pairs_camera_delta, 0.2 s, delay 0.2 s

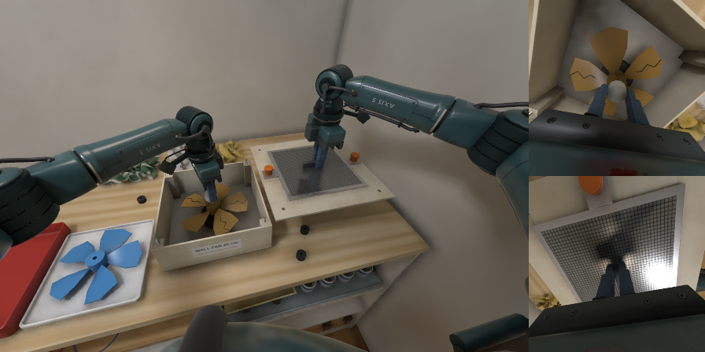R 148 -39 579, 0 76 65, 24 63 -74, 9. L -150 46 584, -1 76 65, -50 -56 66, 33. Base. Camera 533, 0 -76 -65

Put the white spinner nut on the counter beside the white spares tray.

R: position x=+0 y=-1 z=-1 rotation rx=+0.1 ry=-0.1 rz=+0.1 grip=-9 | L: position x=+0 y=-28 z=-24 grip=-32 | base forward=+0 left=+0 turn_left=+0.0
